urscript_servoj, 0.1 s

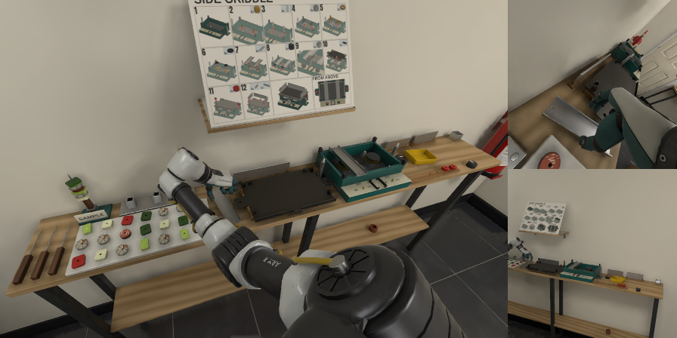R joints 39 9 59 -30 -104 95, 518 -416 54, 0 0 -100, -29 -96 0, 59, tips 15 10 125, 23 84 126, 6 84 125, -10 40 66, -21 39 60. Torso joints 391. Base. Head -48 40. Camera 56 -67 663, 50 -57 -65, -75 -67 1
servoj([0.6780, 0.1560, 1.0334, -0.5261, -1.8069, 1.6645])
rq_move(98)
set_thumb([0.015, 0.010, 0.125])
set_index([0.023, 0.084, 0.126])
set_middle([0.006, 0.084, 0.125])
set_ring([-0.010, 0.040, 0.066])
set_little([-0.021, 0.039, 0.060])
set_torso([0.391])
set_base([0.000, 0.000, 0.0000])
set_head([-0.8408, 0.6968])

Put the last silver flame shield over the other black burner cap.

servoj([0.6906, 0.1507, 0.9966, -0.5257, -1.8041, 1.7029])
rq_move(97)
set_base([0.000, 0.000, -0.0003])
